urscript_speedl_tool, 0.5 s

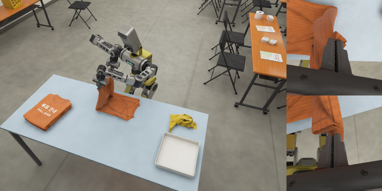R -275 1123 1380, -23 97 8, -92 -24 31, 2. L -353 1123 1159, -23 97 7, -92 -24 31, 2. Base. Camera 1430, 1 72 69, 100 -1 0

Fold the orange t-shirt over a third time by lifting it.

speedl(in_tool([0.006, -0.107, 0.036, 0.00, 0.00, 0.02]), a=5) # right
rq_move(255) # right
speedl(in_tool([0.006, -0.100, 0.037, 0.00, 0.00, 0.02]), a=5) # left
rq_move(255) # left
set_base([0.000, 0.000, 0.000])
